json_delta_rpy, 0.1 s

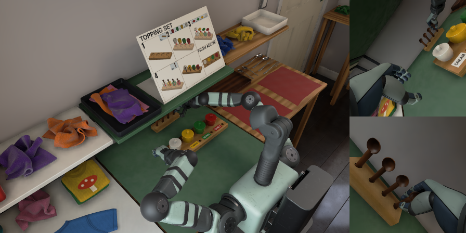R 719 -142 58, 31 2 -95, 95 7 31, 5, tips 12 30 104, 18 47 106, 3 48 105, -11 42 103. L 447 169 134, 25 -3 -97, -96 9 -26, 45, tips 13 -11 105, 18 -68 105, 3 -68 105, -10 -69 102. Base. Camera -198 677 1165, 54 -49 -69, -68 -74 -1

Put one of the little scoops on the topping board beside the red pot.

{"right": {"grip": 0.00}}
